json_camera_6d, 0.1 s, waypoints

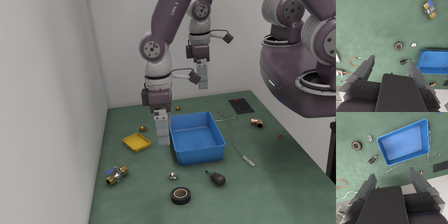R 113 -107 1066, 10 90 43, 4 -44 90, 94. L -8 47 845, 10 90 43, 5 -44 90, 94. Base. Camera 1476, -10 -90 -43
{"right": {"position": [0.113, -0.107, 1.066], "rotation": [-0.994, 0.073, 0.086, 0.045, -0.439, 0.897], "gripper": 0.094}, "left": {"position": [-0.008, 0.047, 0.845], "rotation": [-0.994, 0.073, 0.086, 0.045, -0.439, 0.897], "gripper": 0.094}, "base": [0.000, 0.000, 0.000]}

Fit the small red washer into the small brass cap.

{"right": {"position": [0.113, -0.107, 1.067], "rotation": [-0.994, 0.072, 0.085, 0.045, -0.438, 0.898], "gripper": 0.094}, "left": {"position": [-0.007, 0.046, 0.846], "rotation": [-0.994, 0.072, 0.085, 0.045, -0.438, 0.898], "gripper": 0.094}, "base": [0.012, 0.014, 0.000]}
